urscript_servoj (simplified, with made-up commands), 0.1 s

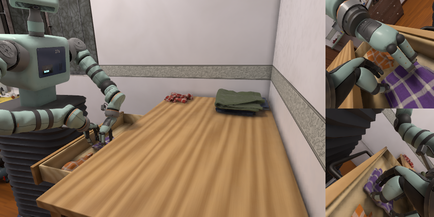R joints 34 59 -61 120 78 -42 -15, 337 -111 735, 2 12 -99, 15 98 12, 25, tips 13 20 105, 18 58 105, 3 58 105. L joints 51 3 -49 75 78 -87 -14, 410 -120 735, 2 12 -99, 14 98 12, 26, tips 13 -20 105, 18 -59 105, 3 -59 105. Torso joints 215. Base. Camera 843 -876 1160, -22 93 -31, 98 21 -4
right: servoj([0.5997, 1.0286, -1.0566, 2.0864, 1.3597, -0.7408, -0.2632])
right: rq_move(175)
right: set_thumb([0.013, 0.020, 0.105])
right: set_index([0.018, 0.058, 0.105])
right: set_middle([0.003, 0.058, 0.105])
left: servoj([0.8981, 0.0574, -0.8577, 1.3063, 1.3576, -1.5106, -0.2408])
left: rq_move(172)
left: set_thumb([0.013, -0.020, 0.105])
left: set_index([0.018, -0.059, 0.105])
left: set_middle([0.003, -0.059, 0.105])
set_torso([0.215])
set_base([0.000, 0.000, 0.0000])

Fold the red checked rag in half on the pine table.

right: servoj([0.6437, 1.0546, -1.0294, 2.1580, 1.3748, -0.8492, -0.1353])
right: rq_move(149)
right: set_thumb([0.013, 0.014, 0.105])
right: set_index([0.018, 0.065, 0.105])
right: set_middle([0.003, 0.065, 0.105])
left: servoj([0.9278, 0.1114, -0.8636, 1.3812, 1.4354, -1.5119, -0.2017])
left: rq_move(149)
left: set_thumb([0.013, -0.014, 0.105])
left: set_index([0.018, -0.065, 0.105])
left: set_middle([0.003, -0.065, 0.105])
set_base([0.000, 0.000, 0.0001])
